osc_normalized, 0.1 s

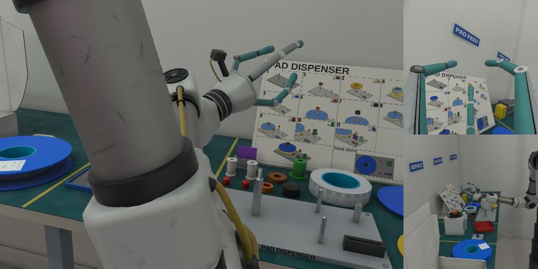R 619 -372 295, 76 -53 39, -46 -85 -27, 76, tips 0 -44 200, 39 23 200, -39 23 200. Base. Camera -164 -382 362, 92 22 -32, 25 -97 6

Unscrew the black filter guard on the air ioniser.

[0.066, 0.053, 0.000, -0.018, 0.026, 0.165, 0.22, 0.000, -0.036, 0.000, 0.030, 0.019, 0.000, -0.030, 0.019, 0.000, 0.000, 0.000, 0.000]
